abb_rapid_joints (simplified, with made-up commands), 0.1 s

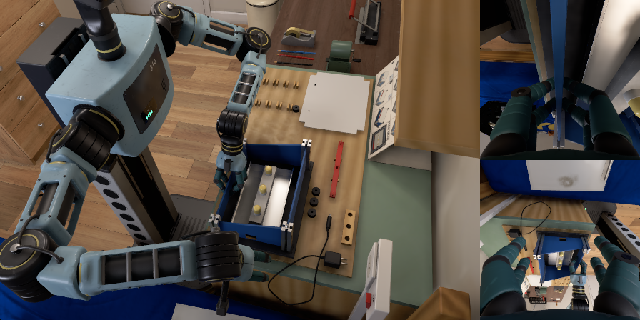R joints 124 76 -120 99 -64 87 15, 441 -348 1046, -3 32 -95, -100 -9 0, 100, tips 18 -58 131, 19 58 131, -19 58 131, -19 -58 131. L joints 62 25 -91 115 -116 68 90, 314 -55 854, -4 -35 -93, 100 -1 -4, 0, tips 18 7 130, 19 -7 130, -19 -7 130, -19 7 130. Torso joints 715. Base. Camera 588 -615 1793, -23 56 -79, 96 27 -9
T_ROB_R: MoveAbsJ [123.8,76.5,-119.5,98.7,-64.0,87.4,15.2], v10, fine, tool0;
T_ROB_R: g_MoveTo 99.5;
T_ROB_R: Set_thumb [18.5,-57.8,131.0];
T_ROB_R: Set_index [18.6,57.9,130.9];
T_ROB_R: Set_middle [-18.6,57.7,131.1];
T_ROB_R: Set_ring [-18.6,-57.7,131.2];
T_ROB_L: MoveAbsJ [62.1,25.4,-91.5,115.4,-116.4,68.0,90.3], v10, fine, tool0;
T_ROB_L: g_MoveTo 0.0;
T_ROB_L: Set_thumb [18.3,7.2,129.7];
T_ROB_L: Set_index [18.6,-6.8,130.0];
T_ROB_L: Set_middle [-18.6,-7.1,130.4];
T_ROB_L: Set_ring [-18.6,6.9,129.7];
Set_torso [714.6];
Set_base [0.0,0.0,0.0];

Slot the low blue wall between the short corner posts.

T_ROB_R: g_MoveTo 99.3;
T_ROB_R: Set_thumb [18.9,-58.0,130.6];
T_ROB_R: Set_index [18.6,57.9,130.7];
T_ROB_R: Set_middle [-18.6,57.9,131.0];
T_ROB_R: Set_ring [-18.6,-57.9,131.1];
T_ROB_L: MoveAbsJ [61.8,25.2,-91.7,115.0,-116.7,67.7,90.2], v20, fine, tool0;
T_ROB_L: Set_thumb [18.5,-19.3,112.7];
T_ROB_L: Set_index [18.6,29.1,102.0];
T_ROB_L: Set_middle [-18.6,31.4,99.7];
T_ROB_L: Set_ring [-18.6,-29.8,100.4];
Set_base [0.0,0.1,0.0];
